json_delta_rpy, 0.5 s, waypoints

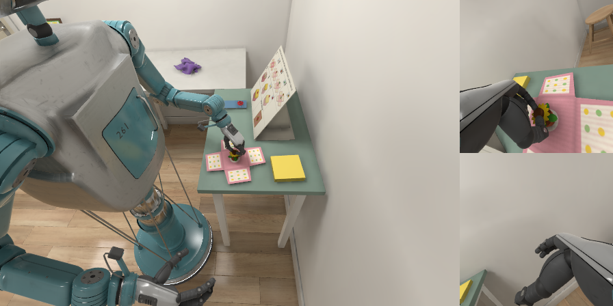R 331 -299 146, 58 70 -42, 77 -64 0, 85, tips 15 -3 124, 21 97 125, 4 97 125. L 393 172 43, 0 0 -100, -85 52 0, 8, tips 18 -30 107, 18 -61 109, 6 -44 65. Base. Camera 456 -419 715, -10 66 -75, 100 8 -6

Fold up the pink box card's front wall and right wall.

{"right": {"position": {"x": 0.0, "y": 0.2, "z": 0.1}, "grip": 0.89, "thumb": {"thumb_x": 0.2, "thumb_y": -0.3, "thumb_z": 0.1}, "index": {"index_x": 0.0, "index_y": 0.4, "index_z": -0.1}, "middle": {"middle_x": 0.0, "middle_y": -0.6, "middle_z": 0.0}}, "left": {"position": {"x": 0.6, "y": -0.6, "z": 0.8}, "grip": 0.00, "thumb": {"thumb_x": -0.6, "thumb_y": -3.0, "thumb_z": -2.0}, "index": {"index_x": 1.0, "index_y": 5.4, "index_z": -2.3}, "middle": {"middle_x": 0.0, "middle_y": 0.5, "middle_z": 0.7}}, "base": {"forward": 0.0, "left": -0.2, "turn_left": 0.0}}
